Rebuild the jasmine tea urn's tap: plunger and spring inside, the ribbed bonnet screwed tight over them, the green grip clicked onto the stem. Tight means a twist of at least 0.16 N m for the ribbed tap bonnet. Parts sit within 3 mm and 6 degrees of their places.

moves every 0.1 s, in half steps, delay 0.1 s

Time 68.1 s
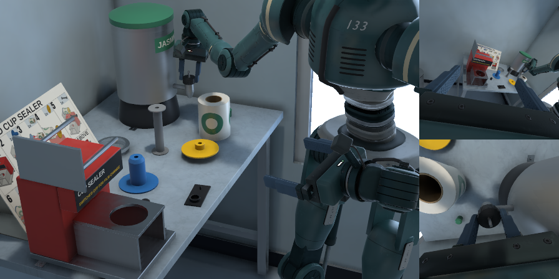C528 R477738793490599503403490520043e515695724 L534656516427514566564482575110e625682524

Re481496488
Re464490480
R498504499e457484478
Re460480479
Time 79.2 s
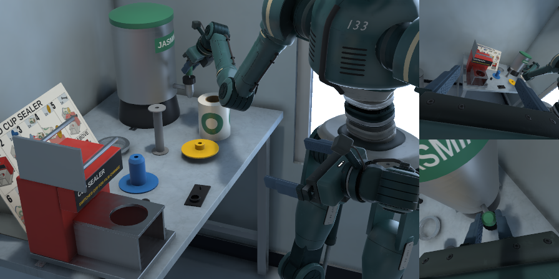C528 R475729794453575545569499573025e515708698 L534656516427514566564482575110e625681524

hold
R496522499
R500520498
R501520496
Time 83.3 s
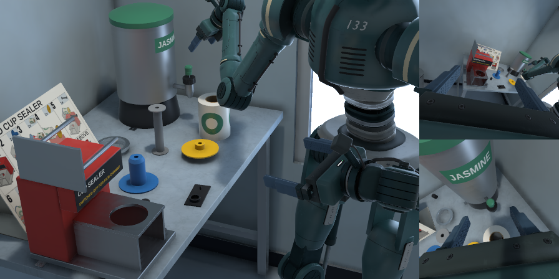C528 R487703781454577544569500572080e514708698 L534656516427514566564482575110e625682524

done
